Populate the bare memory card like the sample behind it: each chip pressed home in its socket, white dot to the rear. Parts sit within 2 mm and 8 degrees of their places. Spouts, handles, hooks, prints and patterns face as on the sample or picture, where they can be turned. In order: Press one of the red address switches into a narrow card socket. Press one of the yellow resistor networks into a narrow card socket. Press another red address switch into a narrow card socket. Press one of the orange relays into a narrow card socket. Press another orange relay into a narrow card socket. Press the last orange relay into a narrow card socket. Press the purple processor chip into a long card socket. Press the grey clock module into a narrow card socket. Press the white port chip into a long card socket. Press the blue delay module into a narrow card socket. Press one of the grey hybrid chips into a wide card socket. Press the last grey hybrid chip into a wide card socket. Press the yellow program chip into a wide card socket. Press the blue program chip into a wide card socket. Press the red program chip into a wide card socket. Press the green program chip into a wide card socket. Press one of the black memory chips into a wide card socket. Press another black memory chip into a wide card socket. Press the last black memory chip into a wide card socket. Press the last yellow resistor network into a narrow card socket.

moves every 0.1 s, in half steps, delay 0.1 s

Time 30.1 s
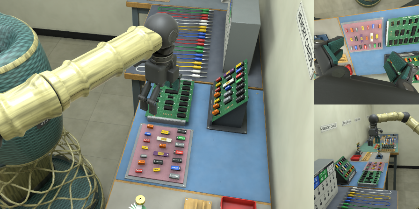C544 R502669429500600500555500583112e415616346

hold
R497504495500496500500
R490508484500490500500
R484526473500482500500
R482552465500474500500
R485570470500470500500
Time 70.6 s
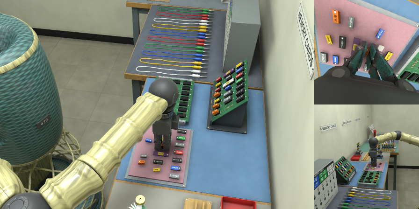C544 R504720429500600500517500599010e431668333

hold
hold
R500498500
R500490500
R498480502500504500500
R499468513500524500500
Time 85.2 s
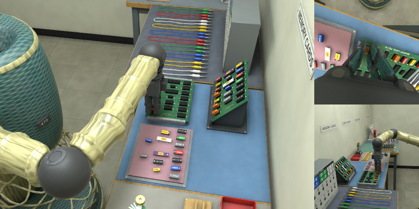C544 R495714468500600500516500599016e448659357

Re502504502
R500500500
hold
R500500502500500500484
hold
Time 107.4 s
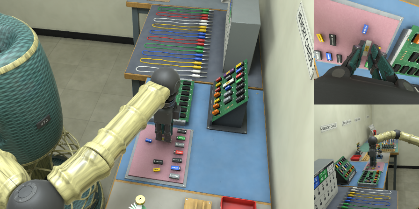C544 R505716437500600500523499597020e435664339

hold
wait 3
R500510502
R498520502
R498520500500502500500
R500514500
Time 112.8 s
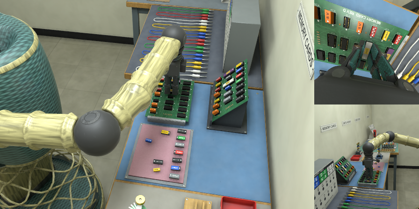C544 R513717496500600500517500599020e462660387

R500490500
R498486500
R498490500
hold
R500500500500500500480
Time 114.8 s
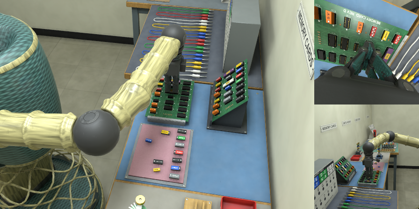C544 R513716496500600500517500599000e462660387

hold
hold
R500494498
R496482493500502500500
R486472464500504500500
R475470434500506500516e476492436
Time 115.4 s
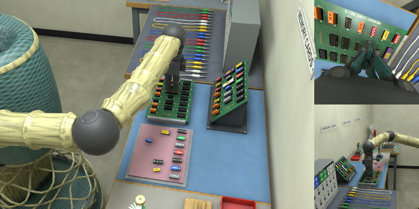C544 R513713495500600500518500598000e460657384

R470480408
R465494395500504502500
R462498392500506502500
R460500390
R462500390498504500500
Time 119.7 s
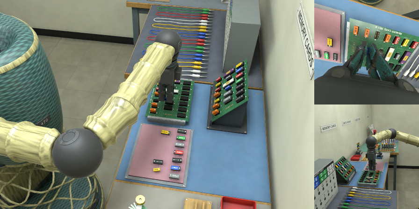C544 R508709479499600500522500598010e455656371

R515520540502494498500
R507522521500494500500
R503514505
R500508502
R500502500
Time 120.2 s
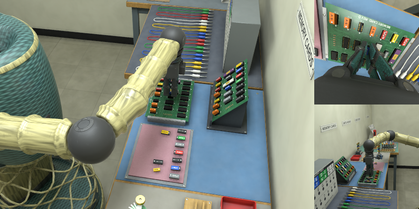C544 R512713489500600500517500598010e459659381

hold
hold
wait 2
R500506500
R500510500
R500514500
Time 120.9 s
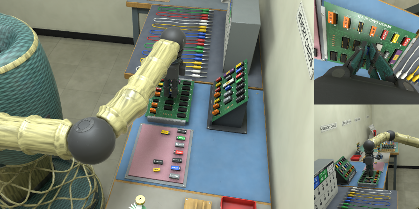C544 R512715489500600500517500598010e460659380

R500516500
R498524500
R500536500
R500538500
R500534500
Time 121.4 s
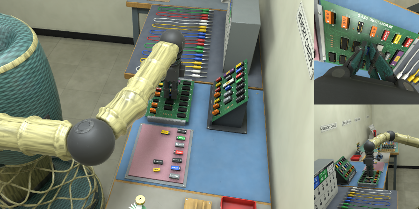C544 R512716489501600500517500598010e460660380

R500514500
R500496500
R500492500
hold
hold
R500492500500498500510
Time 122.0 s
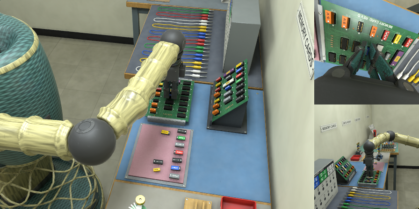C544 R512716489500600500517500598010e460660380

R500492500500498500506
R498496500500500500500
hold
R500502500
hold
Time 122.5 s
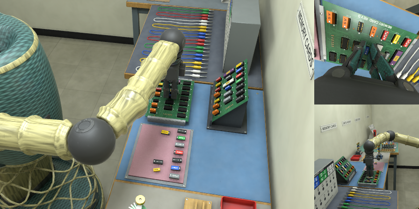C544 R512715489500600500517500599016e460659380

R500492500
R500478500
R501472477
R505480439
R511488401500500500504
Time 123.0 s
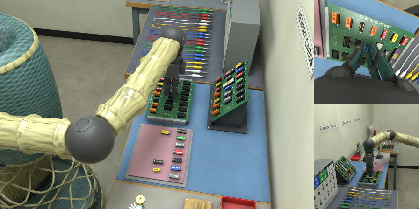C544 R512711485500600500517500599016e457657376

R513496381
R513500374
R513500372e454518412
R512500379
R511500389500498500500
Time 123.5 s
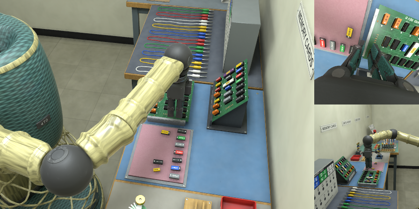C544 R516710455500600500517500599020e448660356

R511506408
R509518428
R506526452
R503524475
R502518489
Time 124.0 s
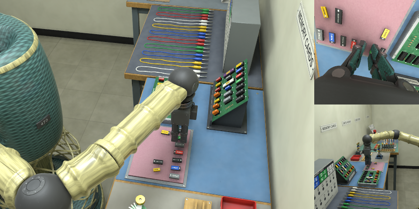C544 R518713432500600501516499599020e438664342

R502512498
R500506500
hold
hold
hold
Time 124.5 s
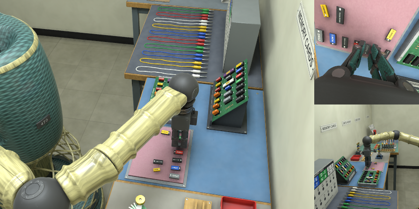C544 R518716430500600500516500599020e438665341

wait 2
R500506500500498500500
R500512500
R500516500
R500514500
R500508500
R500502500500500500480
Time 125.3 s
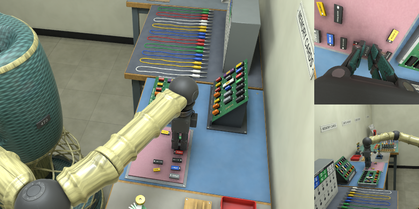C544 R518720430500600500515500599020e438667341

hold
hold
hold
hold
hold
R500496502
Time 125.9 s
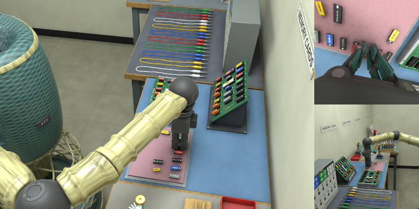C544 R518720430500600500515500599015e438667341

R500486502
R499474504
R496458528
R492450555
R486462587e533478550
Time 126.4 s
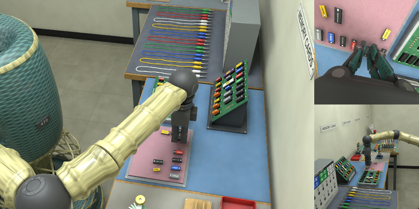C544 R518713434500600500515499599015e439663342

R483480608e542486562
R482496616500502500500e546490572
R484500614
R484500606
R486500595
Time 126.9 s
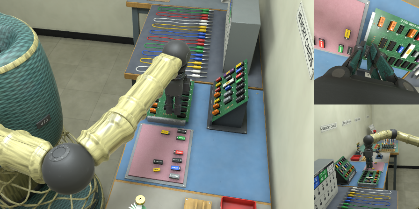C544 R513709464500600500516500599015e449658360

R488508578
R490514559500502500500
R494520536
R496520517
R497514507
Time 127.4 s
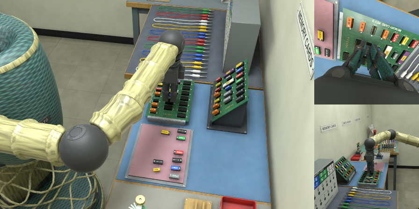C544 R511712481500600499517501599015e456658373

R500506502
hold
hold
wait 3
R500504500
R498510498
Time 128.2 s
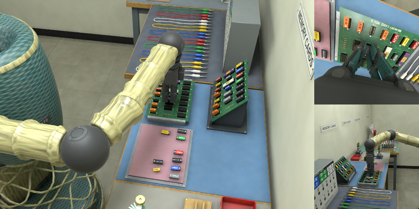C544 R511714481500600500517500599015e457659374

R498514498
R500516500
R500528500
R500540500
R500544500
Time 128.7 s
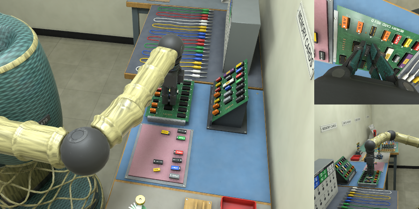C544 R511716481501600500517500599015e457660373

R500540500
R500518500
R500496500
R500492500
hold
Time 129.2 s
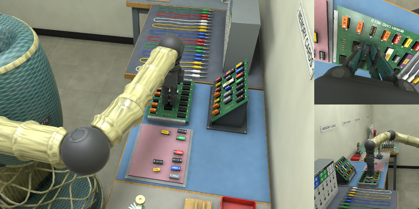C544 R511716481501600500517500599015e457660373

hold
R500492500500500500510
R500492500500500500505
hold
hold
hold
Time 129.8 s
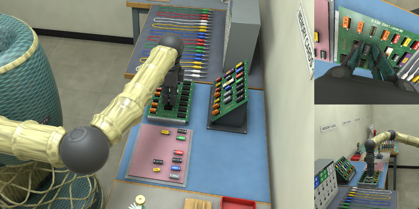C544 R511715481501600500517500599025e457659373

hold
hold
hold
hold
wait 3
R498492500
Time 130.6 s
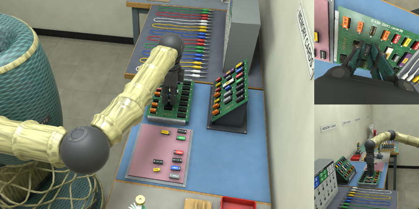C544 R511715481500600500517500599020e457659373

R498478500
R500474480
R502480442
R502488407e469510431
R504494387e459516417
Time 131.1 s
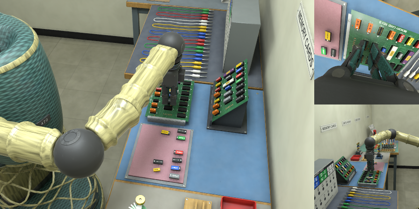C544 R511710469501600500517500599020e452658364

R504500378e450510413
R504500378e447508415
R504500378
R504500376498502502500
R502500379
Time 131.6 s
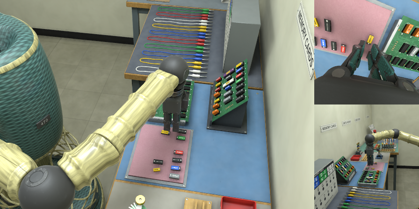C544 R512710439501600500517500599020e440660346

R503500381
R502500387
R502500397e450518448
R504508413e460518460
R503518432e469516470
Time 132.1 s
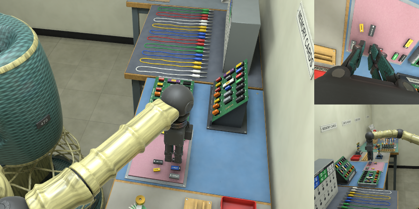C544 R512710408500600500518500598020e425664328

R502524454
R501524475500502500500
R500520492
R500512498
hold
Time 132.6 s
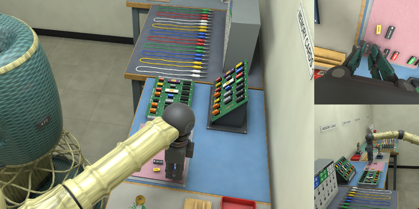C544 R513716399500600500518500598020e420668323

hold
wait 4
R500506502
R500514502
R500516500
R500514500
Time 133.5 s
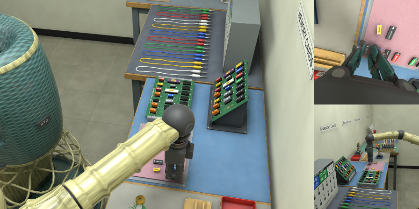C544 R513718399500600500518500598020e420669323

hold
R500502502500500500480
hold
hold
hold
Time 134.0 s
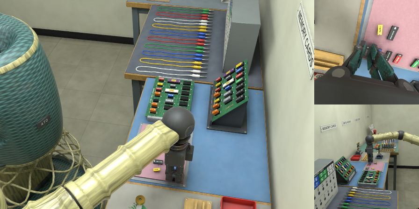C544 R513720399500600500518500598015e420669323

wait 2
R500498500
R500488500
R499474504500504500500
R498458527500524500500
R497450552498546500500
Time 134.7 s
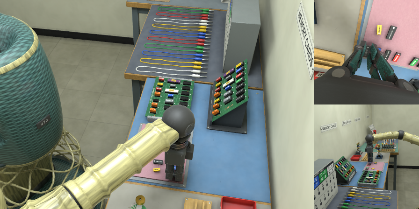C544 R513717399500600500520500598015e420668323

R497462572498564500500
R498480582500576500500e535470539
R497492589500582500500e538476543
R495496591500586500500
R494498593502588500500
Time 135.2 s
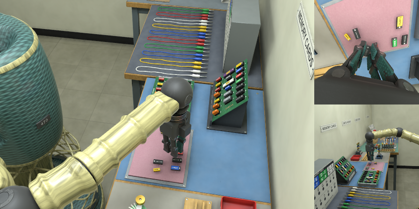C544 R512709421500600499578501562015e430656336

R496500593502588498500
R495500591500586500500
R496500593500588500500e536468560
R496500593500590500500
R495500591502590500500
